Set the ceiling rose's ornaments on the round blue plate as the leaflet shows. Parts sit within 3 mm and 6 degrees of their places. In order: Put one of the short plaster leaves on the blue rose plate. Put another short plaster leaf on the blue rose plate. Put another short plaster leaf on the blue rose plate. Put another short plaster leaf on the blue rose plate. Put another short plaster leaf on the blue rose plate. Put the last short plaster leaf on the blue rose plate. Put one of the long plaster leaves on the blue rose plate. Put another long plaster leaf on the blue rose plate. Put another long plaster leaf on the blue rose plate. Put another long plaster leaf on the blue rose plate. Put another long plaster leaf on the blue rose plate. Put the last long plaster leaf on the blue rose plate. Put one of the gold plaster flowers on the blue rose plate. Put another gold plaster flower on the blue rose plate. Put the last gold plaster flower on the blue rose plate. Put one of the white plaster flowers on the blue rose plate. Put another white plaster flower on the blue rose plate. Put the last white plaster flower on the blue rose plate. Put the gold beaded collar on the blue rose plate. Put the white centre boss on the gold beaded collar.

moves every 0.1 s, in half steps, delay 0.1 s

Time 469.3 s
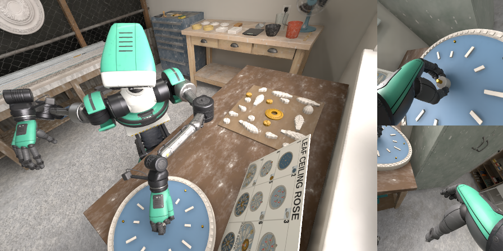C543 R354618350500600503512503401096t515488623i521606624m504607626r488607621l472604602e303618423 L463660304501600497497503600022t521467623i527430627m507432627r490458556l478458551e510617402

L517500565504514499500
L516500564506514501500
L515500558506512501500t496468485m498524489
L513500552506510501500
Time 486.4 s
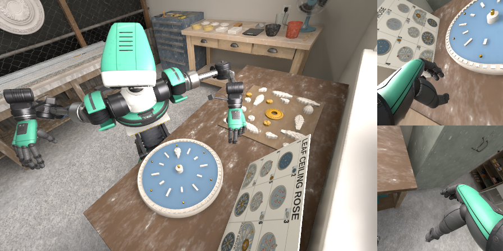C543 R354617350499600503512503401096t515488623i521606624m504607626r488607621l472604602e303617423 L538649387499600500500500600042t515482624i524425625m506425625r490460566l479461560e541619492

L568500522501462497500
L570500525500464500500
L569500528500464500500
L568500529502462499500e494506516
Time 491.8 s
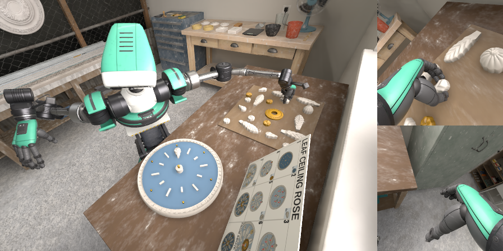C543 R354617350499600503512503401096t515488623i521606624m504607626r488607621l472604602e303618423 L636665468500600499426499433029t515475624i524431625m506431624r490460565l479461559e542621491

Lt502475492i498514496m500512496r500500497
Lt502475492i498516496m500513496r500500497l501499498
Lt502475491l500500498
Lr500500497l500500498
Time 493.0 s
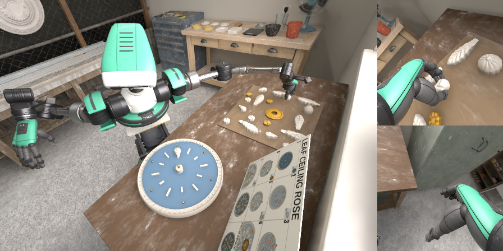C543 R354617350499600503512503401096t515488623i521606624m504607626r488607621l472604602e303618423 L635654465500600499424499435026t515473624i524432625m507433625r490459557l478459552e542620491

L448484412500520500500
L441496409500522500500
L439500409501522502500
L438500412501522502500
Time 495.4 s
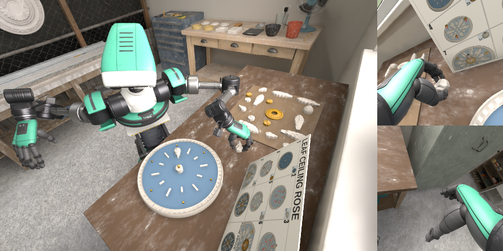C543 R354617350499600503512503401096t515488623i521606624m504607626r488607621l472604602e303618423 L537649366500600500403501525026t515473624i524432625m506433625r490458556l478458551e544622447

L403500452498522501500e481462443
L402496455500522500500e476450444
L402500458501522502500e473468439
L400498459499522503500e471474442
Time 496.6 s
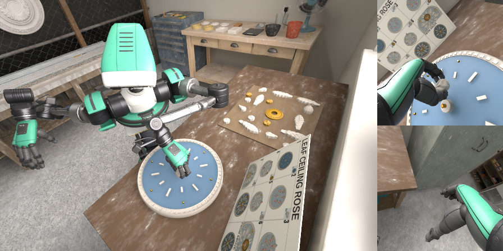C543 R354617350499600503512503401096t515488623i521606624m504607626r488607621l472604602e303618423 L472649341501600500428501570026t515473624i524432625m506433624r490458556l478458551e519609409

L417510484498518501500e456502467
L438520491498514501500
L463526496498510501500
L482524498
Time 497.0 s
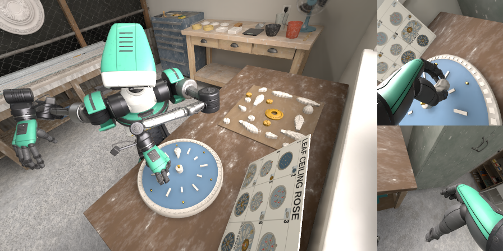C543 R354617350499600503512503401096t515488623i521606624m504607626r488607621l472604602e303618423 L455652338501600499438501578026t515473624i524432625m506433624r490458556l478458551e512610404

L494516499500502500500
L498504501
hold
hold
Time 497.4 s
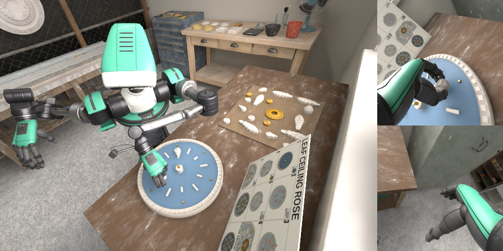C543 R354617350499600503512503401096t515488623i521606624m504607626r488607621l472604602e303618423 L454655338501600499439501579026t515473624i524432625m506433624r490458556l478458551e511611403

L499512503501496502500
L499524503501492502500
L498526501
L498518501
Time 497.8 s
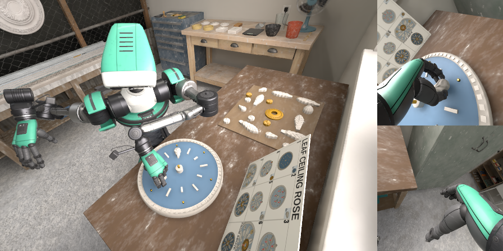C543 R354617350499600503512503401096t515488623i521606624m504607626r488607621l472604602e303618423 L454658338500600500437500577026t515473624i524432625m506433624r490458556l478458551e511613403

L499512503
L501510502
L500506500
hold
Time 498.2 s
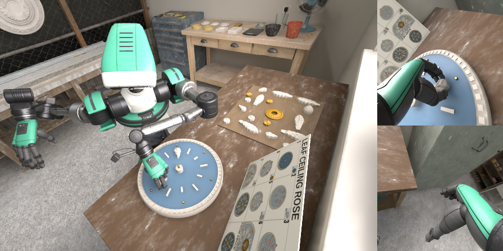C543 R354617350499600503512503401096t515488623i521606624m504607626r488607621l472604602e303618423 L454661338500600500436500577026t515473624i524432625m506433624r490458556l478458551e511614403

hold
hold
Lt501487496i499507498m500506498
Lt500501500i500501500m500501500
Li500499500m500499500
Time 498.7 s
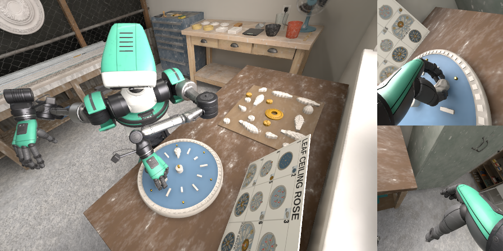C543 R354617350499600503512503401096t515488623i521606624m504607626r488607621l472604602e303618423 L454661338500600500436500577028t515475624i524432625m506432625r490458556l478458551e511615402

Lt500501500i500498500m500498500
Lt500501500i500498500m500498500
Lt500502500i500497500m500497500
Lt500503500i500497500m500497500
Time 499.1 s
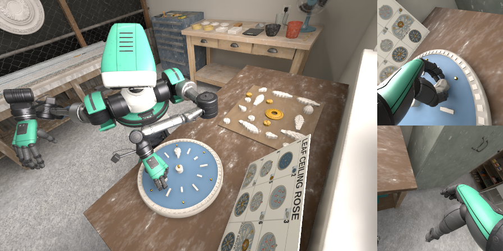C543 R354617350499600503512503401096t515488623i521606624m504607626r488607621l472604602e303618423 L454661338500600500436500577032t514476624i524429625m506430625r490458556l478458551e511615402

Lt500503500i500498500r500501502l500501501
Lr500503503l501502505
Lt501501500r500501506l500501503
L500490500r500500504l501502503
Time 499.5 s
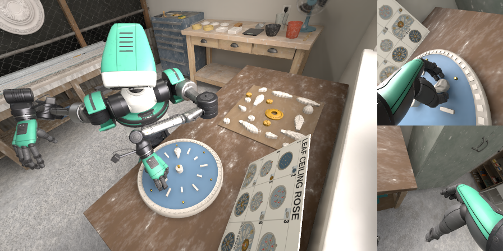C543 R354617350499600503512503401096t515488623i521606624m504607626r488607621l472604602e303618423 L454661338500600500436500577037t514479624i524427625m506427625r490460559l478460554e511615402

L500474500m500499500r500501503l501502503
L514458503499504498500t500503500i500498500m500497500r500500502e512474511
L535444505499512498500r500500502l500500502
L563448511502520499500r500500502
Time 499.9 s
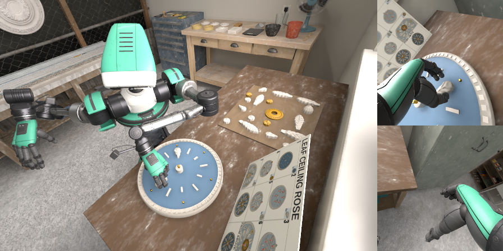C543 R354617350499600503512503401096t515488623i521606624m504607626r488607621l472604602e303618423 L456655339501600499438501578040t515481624i524426625m506426625r490460563l479462557e512612403

L589470517502528499500r500500502l500500501
L603490525502532499500l500500502
L605498531502534499500e584510593
L601498536501534497500e575510601
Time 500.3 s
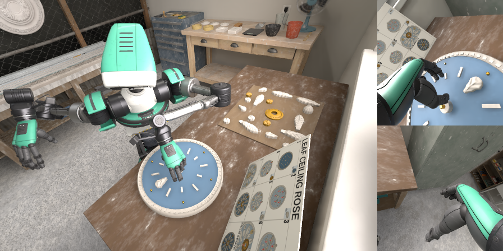C543 R354617350499600503512503401096t515488623i521606624m504607626r488607621l472604602e303618423 L475649343502600500456500590042t515482624i524425625m506425625r490460565l478461559e527611416

L600498541501532497500e564512606
L599500547501532497500
L596502553501532497500
L594502557502530496500
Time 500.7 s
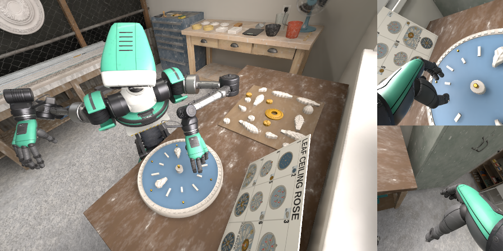C543 R354617350499600503512503401096t515488623i521606624m504607626r488607621l472604602e303617423 L499649354504600500482501598042t515482624i524425625m506425625r490460566l478461560e544615446

L591500560503530498500
L587500565502530499500
L585498568501530497500
L582500572501530497500
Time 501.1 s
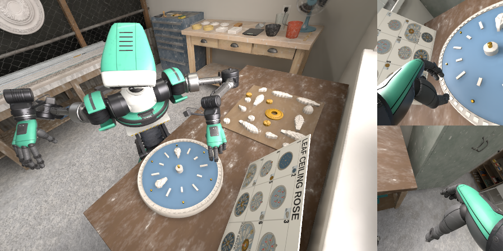C543 R354617350500600503512503401096t515488623i521606624m504607626r488607621l472604602e303617423 L515650366506600499501501600042t515482624i524425625m506424625r490460566l478461560e546618464

L579500575501530497500
L577500578501530497500
L572500582501528497500
L569498584501528497500
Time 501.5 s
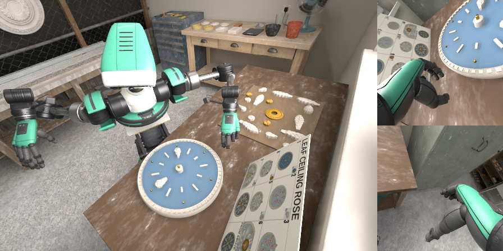C543 R354617350499600503512503401096t515488623i521606624m504607626r488607621l472604602e303617423 L532650382508600497523501597042t515482624i524425625m506424625r490460566l478461560e544619486

L566500588502528499500e472502569
L563500590502528499500e472508562
L559500591501528497500
L557498592501530497500
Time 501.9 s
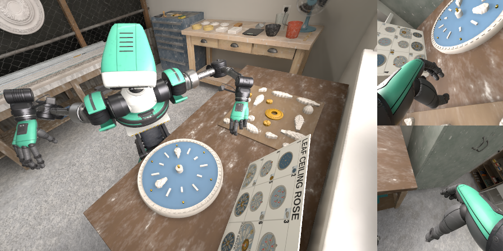C543 R354617350499600503512503401096t515488623i521606624m504607626r488607621l472604602e303618423 L546650401509599495542501591042t515482624i524425625m506424625r490460566l478461560e537620502

L553502597502530499500
L550500599502528499500
L547500599502528499500
L544500601502528499500e477510527
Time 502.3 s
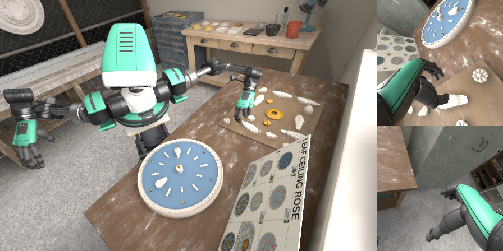C543 R354617350499600503512503401096t515488623i521606624m504607626r488607621l472604602e303618423 L558650425509599492562501578042t515482624i524425625m506424625r490460566l478461560e529620513

L540500603502528499500
L536504604500528500500
L532510601502528499500
L526518589502524499500
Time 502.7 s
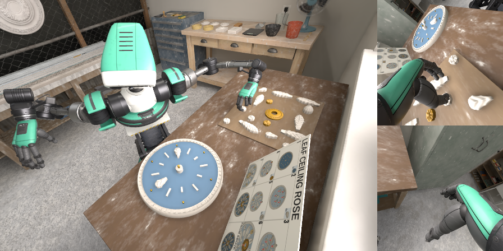C543 R354617350499600503512503401096t515488623i521606624m504607626r488607621l472604602e303617423 L565650444508599488575501566042t515482624i524425625m506424625r490460566l478461560e525622517

L517528568502518499500
L511532545503512501500
L507530524503506501500
L502522511
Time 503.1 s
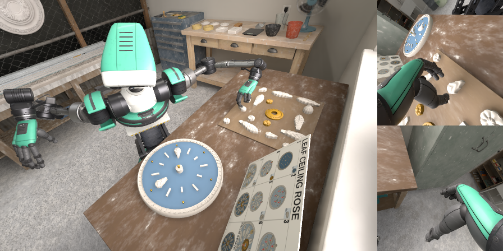C543 R354617350499600503512503401096t515488623i521606624m504607626r488607621l472604602e303618423 L568657457508599487582501557042t515482624i524425625m506424625r490460566l478461560e521622520

L499510503502502499500
hold
hold
hold
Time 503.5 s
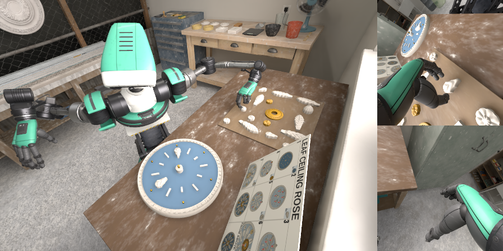C543 R354617350499600503512503401096t515488623i521606624m504607626r488607621l472604602e303618423 L568658458508599488583500556042t515482624i524425625m506424625r490460566l478461560e521622521

L502510499500498500500
L501522497
L502526499
L500524500502500499500e497506502
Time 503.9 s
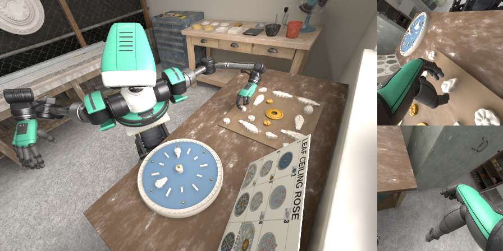C543 R354617350499600503512503401096t515488623i521606624m504607626r488607621l472604602e303618423 L569662457508599488582500557042t515482624i524425625m506424625r490460566l478461560e521622521

L500518500e497506502
L500512500e498506501
hold
hold
